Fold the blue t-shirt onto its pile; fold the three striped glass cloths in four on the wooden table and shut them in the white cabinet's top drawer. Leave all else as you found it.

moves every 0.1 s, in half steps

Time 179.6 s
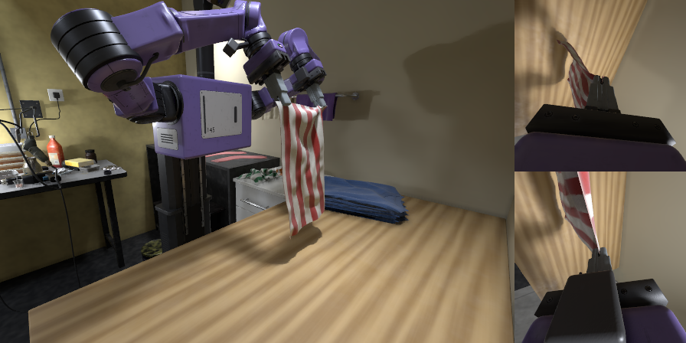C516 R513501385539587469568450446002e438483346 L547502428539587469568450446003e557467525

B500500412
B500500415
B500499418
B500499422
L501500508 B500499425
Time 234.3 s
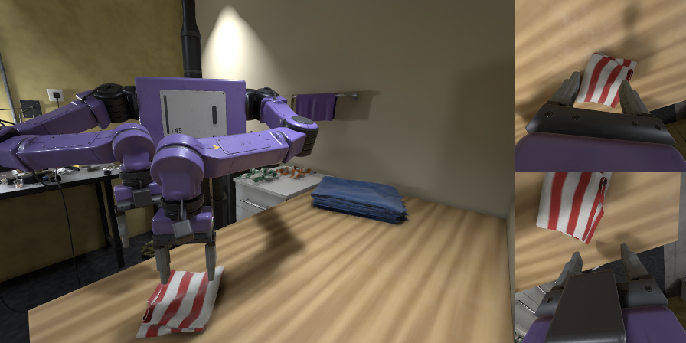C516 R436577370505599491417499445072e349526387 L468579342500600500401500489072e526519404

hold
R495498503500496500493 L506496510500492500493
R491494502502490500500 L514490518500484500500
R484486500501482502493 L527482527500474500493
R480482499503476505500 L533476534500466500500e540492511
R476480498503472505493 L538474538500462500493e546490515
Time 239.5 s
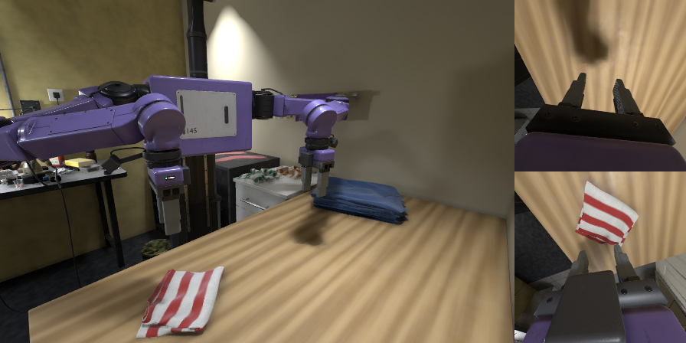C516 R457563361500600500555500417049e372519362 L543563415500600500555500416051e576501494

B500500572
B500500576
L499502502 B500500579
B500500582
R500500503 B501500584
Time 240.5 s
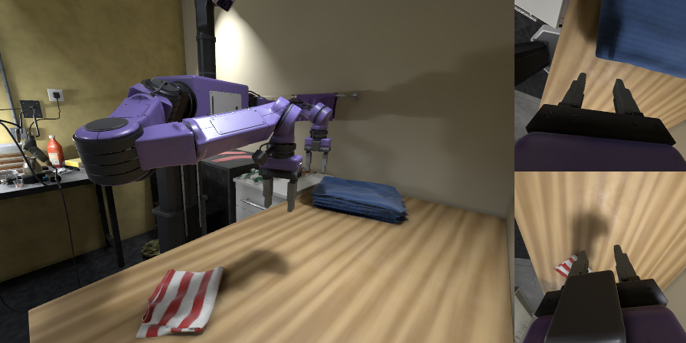C516 R517563387500600499592500460049e445519342 L560563480500600500591500460051e544502564

B499500593
B500500595
R496500501 B500500596
B500500596
B500500595
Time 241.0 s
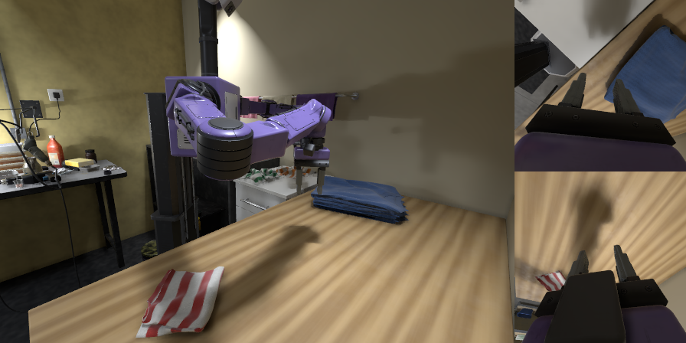C516 R540563415500600499600500491049e487519350 L552563517500600500600500491051e510502592

B499500596
L498506508500498500500 B499500596
L499508520 B500500593
B501500592
B501500590
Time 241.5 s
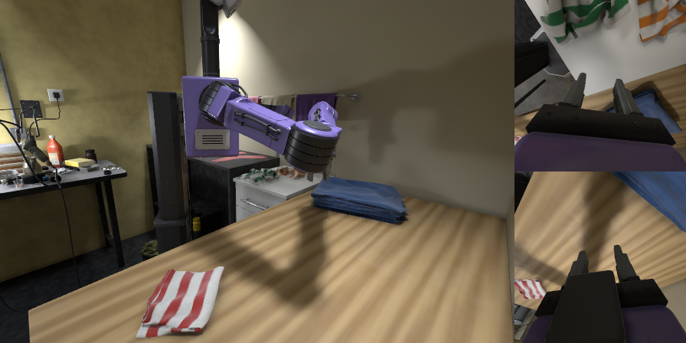C516 R555563450500600500597500524049e526519373 L533563550500600500597500524051e466502608

B500500587
B500500584
B500500581
B500500579
B500500576
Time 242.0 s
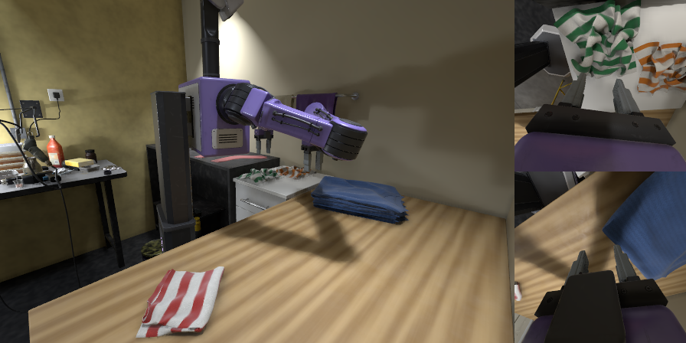C516 R557563482501600500586500551049e552519402 L507563572500600500586500551051e427502609

B500500573
B500500569
L509506504 B500500565
R505504504 B500500561
L497502500 B500500557
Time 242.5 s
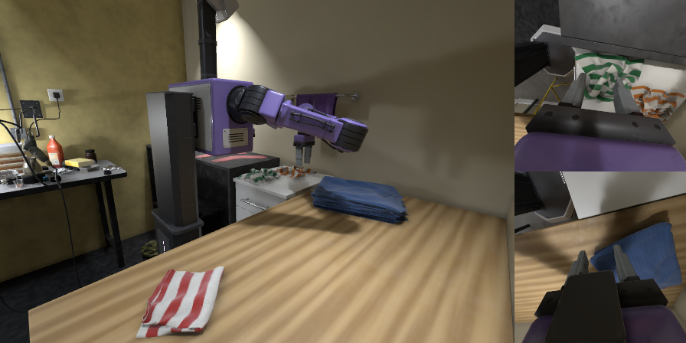C516 R552563509500600500572500569049e566520431 L483563585499600500572500570051e397502602

B500500552
B500500548
R500502500 B500500543
B500500538
B500500533
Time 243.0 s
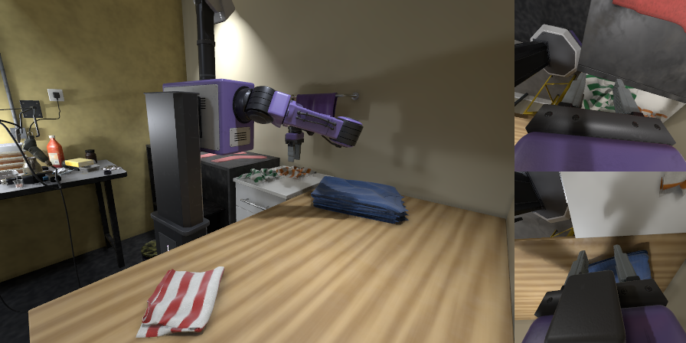C516 R545563526501600500560499580049e572520451 L464563589500600500560500580051e377502593

L498502501 B500500528
B500500523
B500500518
R500500500 L501504502500502500500 B500500513
B500500507
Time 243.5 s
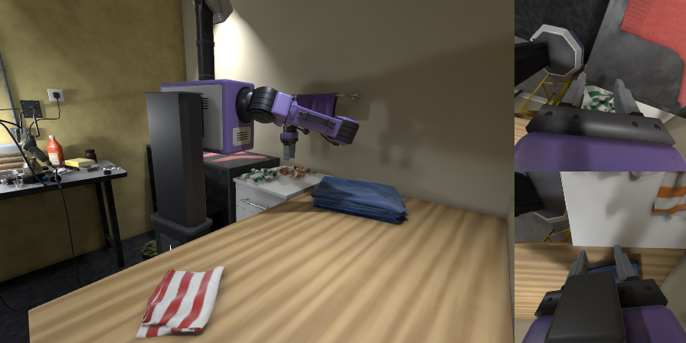C516 R541563534501600500554499584049e573520461 L455562591500600500553500585051e369502588

hold
hold
hold
R481500500500502500493 L503502493500502500493
R461502501500504500500 L509504485
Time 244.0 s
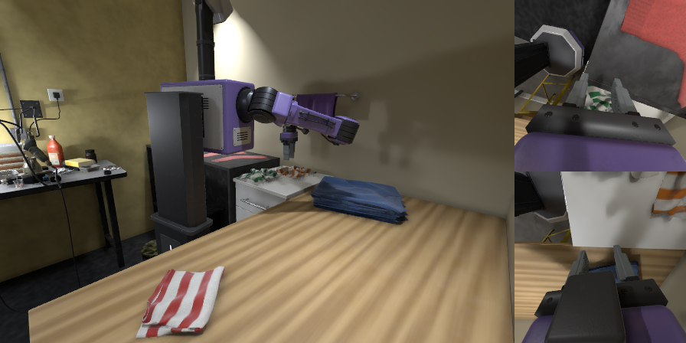C516 R540563534501600500553499585048e573519461 L455563591500600500554500584043e368502588

R433504503500506500500 L518504472500504500500
R413508506500510500500e495510522 L525506465500506500500
R402510510498512501500e491516534 L531506459499508498500
R400514514498512501500e486520542 L532508458499508498500
R401518523498512501500e484522546 L535510458499508498500
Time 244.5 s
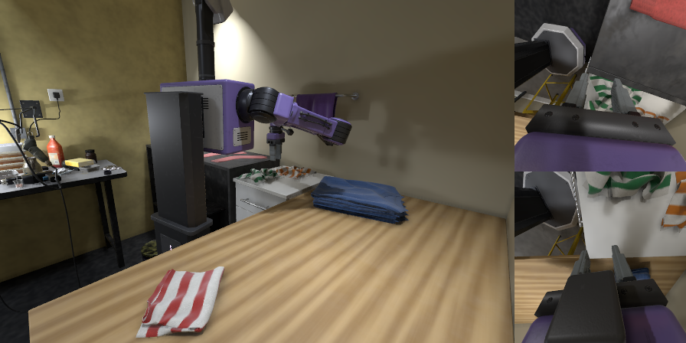C516 R522564535501600500560500580042e571521471 L462563582500600500558500582044e374502590

R403524531501512502500e477522550 L536514460500508500500
R411532538e474528548 L536526463
R415540542501506502500e468532547 L534542468
R424550544e463544538 L532560472
R429556545 L531570478
